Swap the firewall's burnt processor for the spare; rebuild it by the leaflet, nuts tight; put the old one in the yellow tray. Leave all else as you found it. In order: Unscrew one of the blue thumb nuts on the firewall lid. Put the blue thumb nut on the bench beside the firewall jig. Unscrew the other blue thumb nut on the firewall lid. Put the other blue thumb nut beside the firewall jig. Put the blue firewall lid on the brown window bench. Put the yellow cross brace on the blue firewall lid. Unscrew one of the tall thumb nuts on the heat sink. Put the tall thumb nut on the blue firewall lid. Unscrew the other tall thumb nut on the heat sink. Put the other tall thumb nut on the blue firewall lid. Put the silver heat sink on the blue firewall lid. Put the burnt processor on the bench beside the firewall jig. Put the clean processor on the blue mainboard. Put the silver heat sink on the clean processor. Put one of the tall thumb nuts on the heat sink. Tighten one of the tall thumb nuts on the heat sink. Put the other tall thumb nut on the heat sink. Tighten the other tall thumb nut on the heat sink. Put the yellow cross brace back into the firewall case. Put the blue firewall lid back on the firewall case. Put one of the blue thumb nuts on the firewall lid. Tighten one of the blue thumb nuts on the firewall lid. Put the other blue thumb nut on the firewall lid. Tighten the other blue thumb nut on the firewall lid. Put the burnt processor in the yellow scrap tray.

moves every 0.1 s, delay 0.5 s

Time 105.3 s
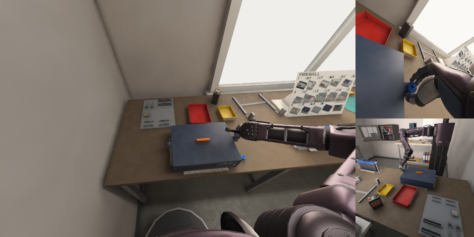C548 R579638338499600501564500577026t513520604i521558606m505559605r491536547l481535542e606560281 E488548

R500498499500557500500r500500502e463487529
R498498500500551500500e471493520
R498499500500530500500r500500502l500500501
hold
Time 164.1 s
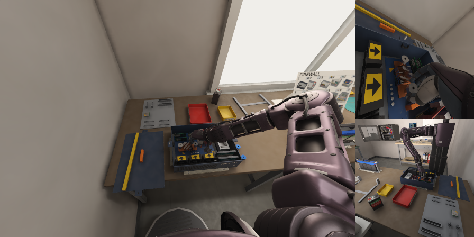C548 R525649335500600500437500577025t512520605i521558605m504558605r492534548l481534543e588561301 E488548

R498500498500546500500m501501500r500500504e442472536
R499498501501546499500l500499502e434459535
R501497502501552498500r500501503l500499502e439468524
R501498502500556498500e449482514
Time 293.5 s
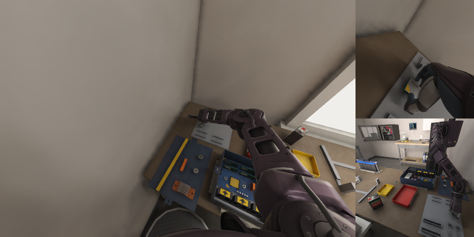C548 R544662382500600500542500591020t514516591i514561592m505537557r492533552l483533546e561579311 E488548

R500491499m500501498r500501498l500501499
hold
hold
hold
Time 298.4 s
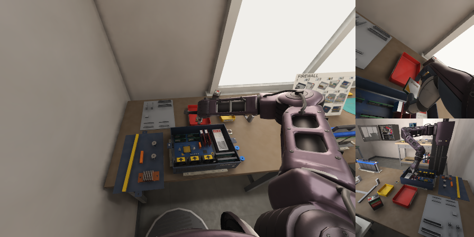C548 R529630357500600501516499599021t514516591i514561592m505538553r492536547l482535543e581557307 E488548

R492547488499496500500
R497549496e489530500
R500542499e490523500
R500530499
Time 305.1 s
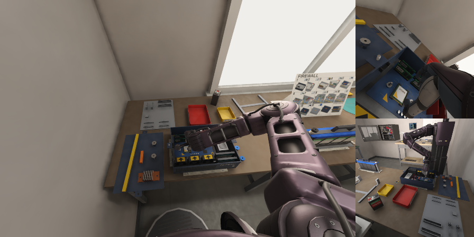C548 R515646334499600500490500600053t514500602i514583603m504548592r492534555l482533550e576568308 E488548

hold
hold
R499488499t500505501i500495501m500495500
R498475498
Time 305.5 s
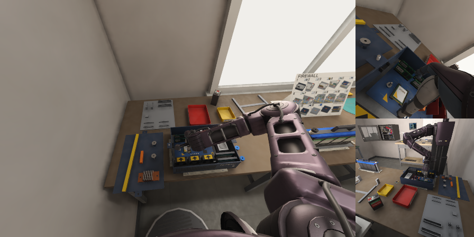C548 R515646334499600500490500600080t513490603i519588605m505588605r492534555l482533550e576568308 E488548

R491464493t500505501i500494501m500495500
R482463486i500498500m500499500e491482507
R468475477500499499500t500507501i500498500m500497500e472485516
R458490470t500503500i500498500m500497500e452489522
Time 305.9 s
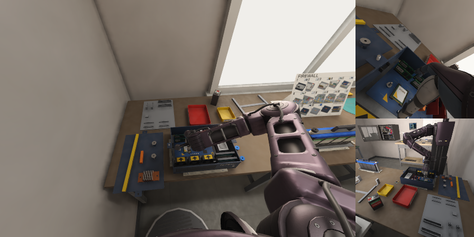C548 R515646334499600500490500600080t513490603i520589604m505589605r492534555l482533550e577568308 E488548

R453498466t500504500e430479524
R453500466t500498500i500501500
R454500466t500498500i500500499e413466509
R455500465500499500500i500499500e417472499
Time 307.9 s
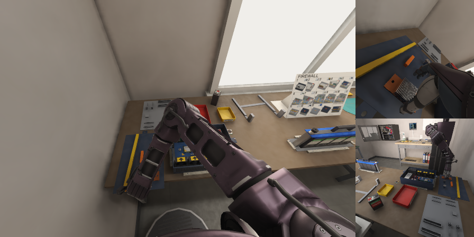C548 R465655297500600500488500599071t513497605i520581605m505581605r492534555l482533550e505567309 E488548

R499508499i500496500m500495500e495506496
R500511499t500503500i500496500m500495500e499511497
R500512500t500503500i500496500m500495500e502513498
R500510500t500503500i500496500m500495500e503511499
Rt500503500i500496500m500495500e503506500
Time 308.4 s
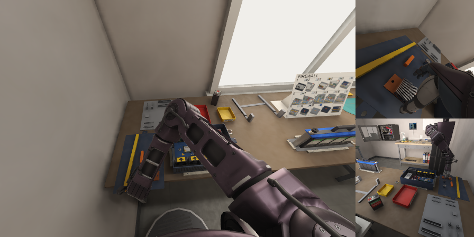C548 R465655297500600500491500600066t513500605i520579606m505579605r492534555l482533550e503567309 E488548

R500501499500499500500t500503500i500496500m500495500
R500500499t500503500i500496500m500495500
Rt500503500i500495500m500495500
Rt500503500i500495500m501500500
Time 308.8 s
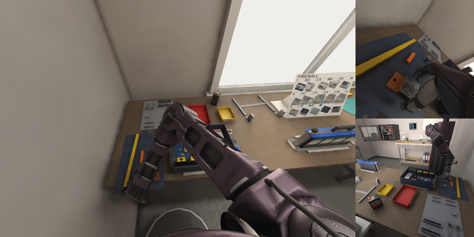C548 R465660297500600500493500600057t513503605i520574605m505572605r492534555l482533550e504572308 E488548

Rt500503500i500495500m500501500
R500500499500499500500t500503500i500495500
Rt500504500i500499500
Rt500499500i500499500
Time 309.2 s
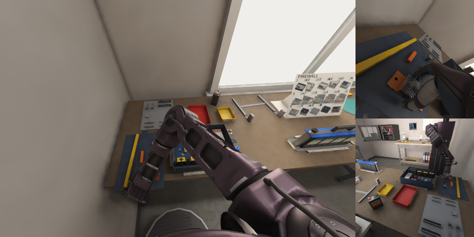C548 R465661297500600500493500600048t513507605i520569605m505567605r492534555l482533550e504572308 E488548

Rt500505499i500497499m500497499
Rt501511499i499493499m500494499r500500498l500500498
Rt501515498i499492499m500493499l501500498
R499498499500499500500i499492499r500500497l501500498
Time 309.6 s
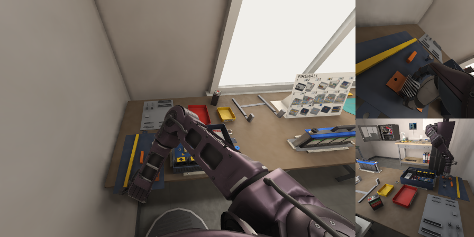C548 R465661297500600499492501600043t513510605i520564606m505567605r492534555l482533550e504572308 E488548

R499496499t501516498i499490499m500493499l501500498
R500494500i499490498r499500498l500500498
R500492500m500493498r499500498l500500498
R500488500r500500498l500500498e497489501
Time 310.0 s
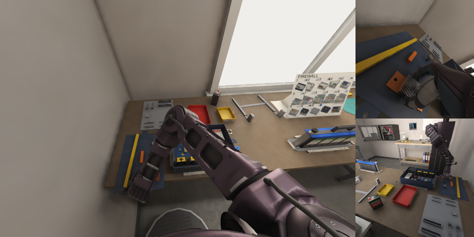C548 R465661297500600499492501600040t513511605i520563605m505564605r492534554l482533549e504572308 E488548

R500484499e496485501
R500488499r500501498l500501498e498489501
Re499496500
hold
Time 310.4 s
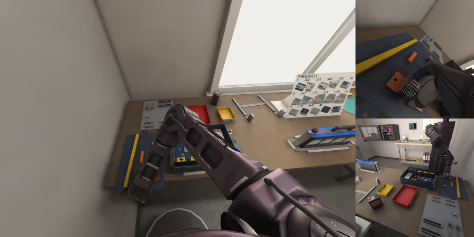C548 R465659297500600499491501600039t513511605i520563606m505564605r492534551l483533546e505571308 E488548

Rr500501498l500501499
R499497499
R499488499e497489500
R500477499e496476501
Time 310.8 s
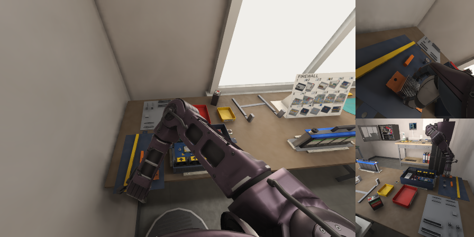C548 R465655297500600499491501600039t513511605i520563605m505563605r492534549l482534544e504567309 E488548

R500464499e498466502
R501455500
R510456507e514460506
R520463515500501499500e526464510
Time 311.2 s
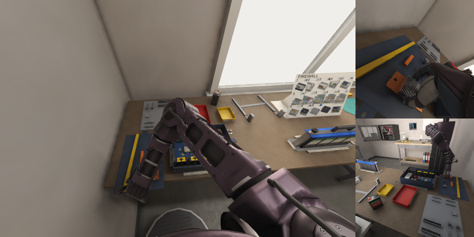C548 R465653297500600499491501600039t513511605i520563605m505563605r492536547l482535543e504565309 E488548

R531477523e540481514
R539491528e548491515
R542499531e549492512
R542500531500501500500
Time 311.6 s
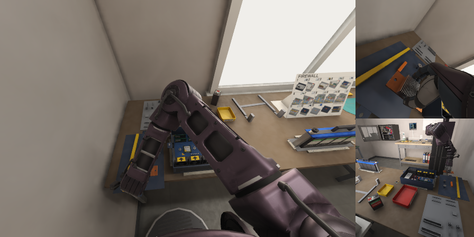C548 R467636298500600500491500600039t513511605i520563605m505563605r492536547l482535543e506549311 E488548

R541499530e555496506
R542499530e558499502
R542500530e557497498
R541500530500501499500e558505493
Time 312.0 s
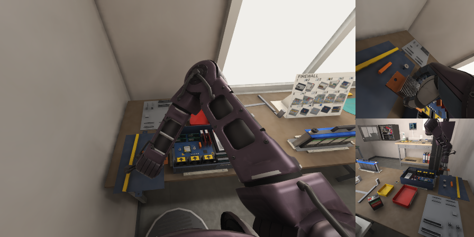C548 R482631309500600499492501600039t513511605i520563605m505563605r492536547l482535543e524543316 E488548

R539504529e562514490
R536511527e559527486
R524526517e539538490
R511539507500501500500e521548492
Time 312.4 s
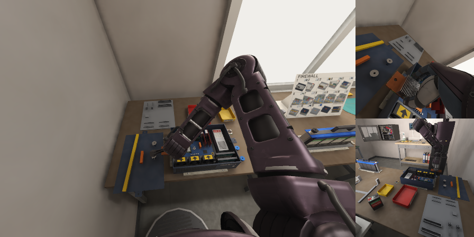C548 R499631322500600499492501600039t513511605i520563605m505563605r492536547l482535543e548542317 E488548

R502537501e508544494
R499529499e504535494
R498516498
hold
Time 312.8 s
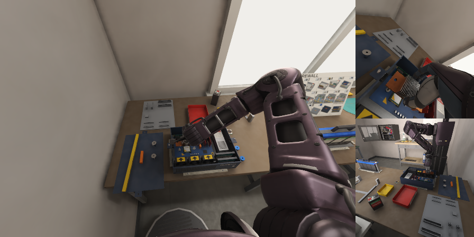C548 R514636333501600499493501600039t513511605i520563605m505563605r492536547l482535543e569552313 E488548

hold
R499498499
hold
R499500499
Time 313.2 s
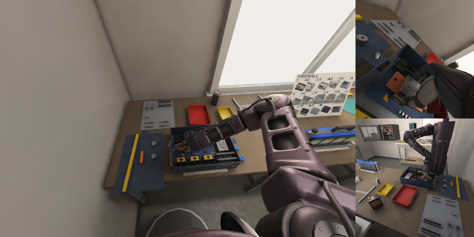C548 R515650334501600499494502600039t513511605i520563605m505563605r492536547l482535543e572567310 E488548

R498501499
R498502499
R499503499
R500504499
R499504499
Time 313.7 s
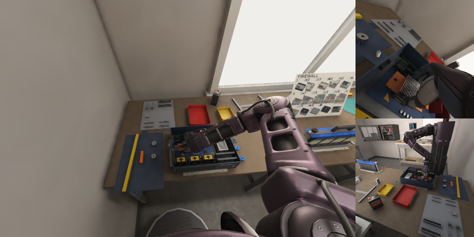C548 R515650334501600499494501600039t513511605i520563605m505563605r492536547l482535543e572567311 E488548

R499504499
R499504499
R499504499
R499504499e504507497
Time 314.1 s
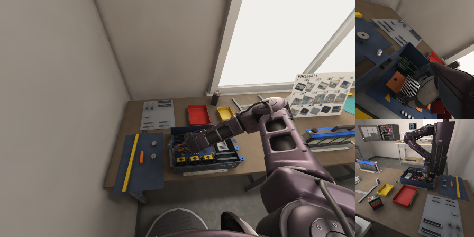C548 R515652334501600499494501600039t513511605i520563605m505563605r492536547l482535543e571568311 E488548

R499504499e504509496
R500504499e504508496
hold
hold
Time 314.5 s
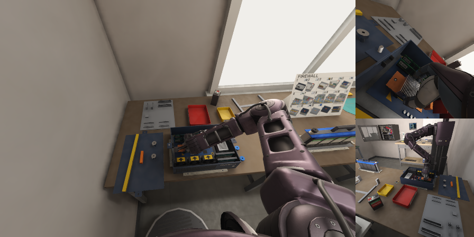C548 R515654334501600499494501600039t513511605i520562605m505563605r492536547l482535543e571570310 E488548

hold
R499500498500499500500t501509499i500496499m500497499
Rt499500500i500499500m500499500
Rt500498500i500502500m500502500
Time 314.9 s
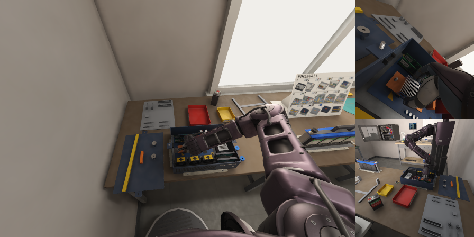C548 R515656334501600499494501600039t513511605i520562605m505563605r492536547l482535543e572573309 E488548

Rt500496500i500504500m500504500
Rt500493500i500510500m500510500r500500501l500500501
Rt500495500m500508500r500497503l501498502
Rt500498500r500499505l500498504
Rt500501500r500499503l500499503
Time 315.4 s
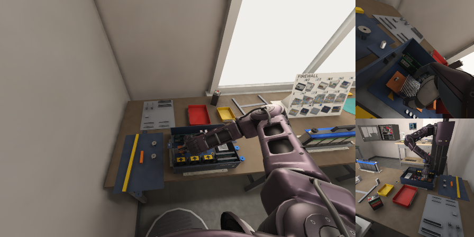C548 R515656334501600499493501600042t512509605i520564605m505564605r492536547l482535543e572573309 E488548

R499497500t500504500i500496500m500496500r500500505l500500505
R499488500t500504500
R499477499t500504500
R500464499e511477500
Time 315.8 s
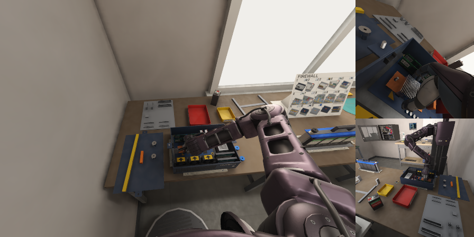C548 R515656334501600499493501600057t512504605i520573605m505573605r492534550l482533545e572573309 E488548

R498455499t501508500i500496500m500496500r500501499l500500499e509471501
R488454501t500501500i500499500m500499500r500500501l501500500e502472504
R476461502500499500500i500501500m500501500r500500501e489479508
R462476505l500500501e471488514
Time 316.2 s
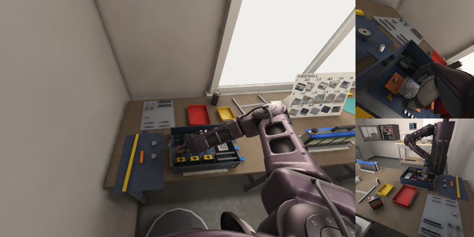C548 R514651334501600499493501600049t512508605i520570605m505570605r492533555l482533550e573570309 E488548

R452490507e456496517
R447498507e447494517
R446500507e445495513
R447500507501499500500e450501508
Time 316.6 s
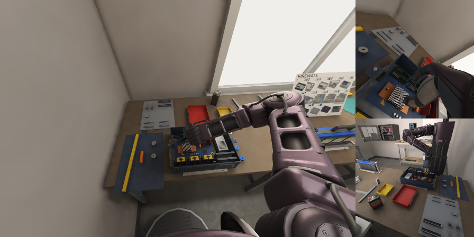C548 R510633335500600499492501600044t513511605i520568605m505568605r492534555l483533550e573560311 E488548

R447501506e455509504
R452510506501499501500e457517500
R459520505
R475534502
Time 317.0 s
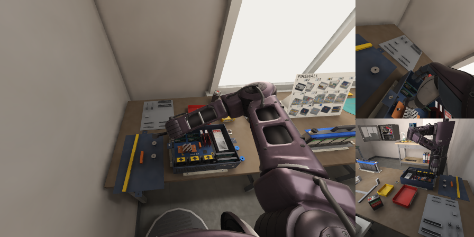C548 R489631338501600499492501600047t513510605i520569605m505569605r492534556l482533550e552558317 E488548

R491544500
R500541499e492525494
R501530499
R500516499
